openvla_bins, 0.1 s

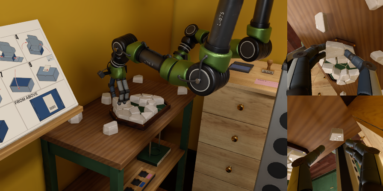R 190 -72 1541, 5 97 24, 92 -13 36, 52, tips 0 -35 145, 12 35 147, -12 34 147. L -102 12 1253, 1 95 32, -55 -26 79, 43, tips 0 30 145, 12 -30 147, -12 -30 147. Base. Camera 641, 4 -91 -42

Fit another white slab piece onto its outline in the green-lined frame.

128 128 128 128 128 128 106 128 128 128 128 128 128 128 128 128 145 125 136 123 140 132 56 128 128 128 128 128 128 128 128 128 128 128 128
